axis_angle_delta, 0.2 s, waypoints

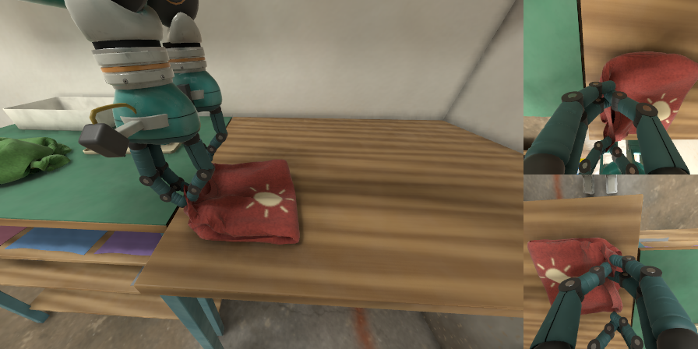R 382 140 80, 0 -5 -100, -6 100 -5, 0, tips 0 -6 146, 12 6 148, -12 1 145. L 503 148 81, 0 -5 -100, 6 -100 5, 0, tips 0 -2 144, 12 -2 145, -12 1 146. Base. Head 6 36. Camera 196 9 255, 81 8 -58, 10 -100 0

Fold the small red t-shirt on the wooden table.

right position: 0.1 -0.6 1.6; rotation: 0.89 0.45 -0.02 0.4; gripper: 0.1; thumb: 0.0 2.8 -1.8; index: 0.0 -2.4 -1.3; middle: 0.0 -1.7 -1.0
left position: 0.1 -0.6 1.6; rotation: 1.00 0.10 0.00 2.0; thumb: 0.0 -2.2 -1.5; index: 0.0 1.8 -1.0; middle: 0.0 1.9 -1.1
base: 0.0 0.0 0.0
head: -0.3 0.0
